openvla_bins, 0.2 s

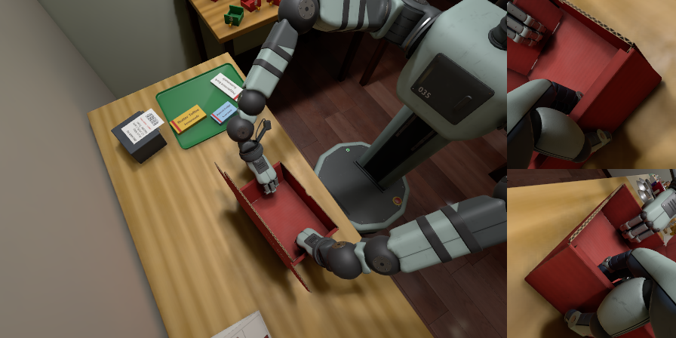R 41 35 777, 5 41 91, 57 74 -36, 31, tips 13 19 104, 17 63 105, 3 63 105, -10 63 102. L 159 217 701, 13 59 80, 58 61 -55, 4, tips 13 -31 103, 19 -47 103, 4 -48 102, -10 -47 101. Base. Camera 759, -3 -39 -92

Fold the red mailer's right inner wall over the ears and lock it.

127 127 130 127 129 127 82 128 129 128 128 127 128 128 127 128 128 128 128 128 128 128 128 128 128 0 128 128 128 128 128 128 128 128 128 128 128 128 128 128 128
